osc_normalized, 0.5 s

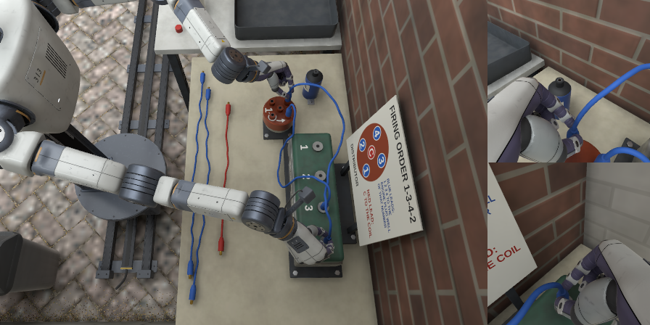R 843 -421 179, 56 26 -78, 43 -90 1, 2, tips 15 34 124, 16 58 125, 6 44 74, -10 40 65, -22 39 59. L 769 13 170, 51 -35 -78, -56 -83 0, 2, tips 15 -33 124, 16 -57 125, 6 -43 74, -10 -40 65, -22 -39 59. Base. Camera 666 -543 1031, -3 36 -93, 100 0 -3

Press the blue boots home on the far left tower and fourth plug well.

[0.013, 0.000, -0.036, 0.000, 0.000, 0.000, 1.00, 0.014, 0.081, -0.041, 0.020, -0.077, -0.050, 0.000, 0.002, -0.022, 0.001, 0.000, -0.023, 0.006, 0.007, -0.017, -0.001, -0.001, -0.030, 0.000, 0.000, 0.000, 0.99, 0.012, -0.088, -0.042, 0.017, 0.077, -0.050, 0.000, -0.001, -0.022, 0.001, 0.005, -0.023, 0.003, 0.000, -0.020, 0.000, 0.000, 0.000]
